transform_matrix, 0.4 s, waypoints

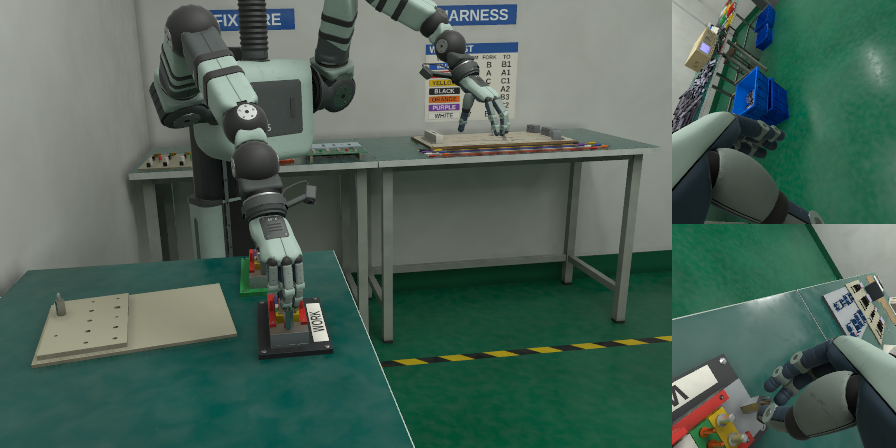R 639 -363 78, 0 0 -100, 94 -34 0, 8, tips 11 28 105, 20 50 105, 5 47 105, -8 34 50. L 480 290 236, 0 0 -100, -100 0 0, 81, tips 13 10 103, 18 -89 104, 3 -89 105, -11 -90 102. Base. Camera 1299 -837 416, -73 63 -27, 66 75 -3
right matrix: 0.341 0.940 -0.004 0.639 0.940 -0.341 -0.001 -0.363 -0.002 -0.004 -1.000 0.078; gripper: 0.008; thumb: 0.011 0.028 0.105; index: 0.020 0.050 0.105; middle: 0.005 0.047 0.105; ring: -0.008 0.034 0.050
left matrix: 0.000 -1.000 0.000 0.480 -1.000 0.000 -0.001 0.290 0.001 0.000 -1.000 0.236; gripper: 0.081; thumb: 0.013 0.010 0.103; index: 0.018 -0.089 0.104; middle: 0.003 -0.089 0.105; ring: -0.011 -0.090 0.102
base: 0.000 0.000 0.000

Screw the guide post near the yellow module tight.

right matrix: -0.551 0.835 -0.003 0.640 0.835 0.551 -0.001 -0.363 0.001 -0.003 -1.000 0.072; gripper: 0.014; thumb: 0.012 0.025 0.105; index: 0.020 0.053 0.106; middle: 0.006 0.052 0.106; ring: -0.008 0.034 0.055
left matrix: 0.000 -1.000 -0.001 0.481 -1.000 0.000 0.000 0.289 0.000 0.001 -1.000 0.236
base: 0.000 0.000 -0.001
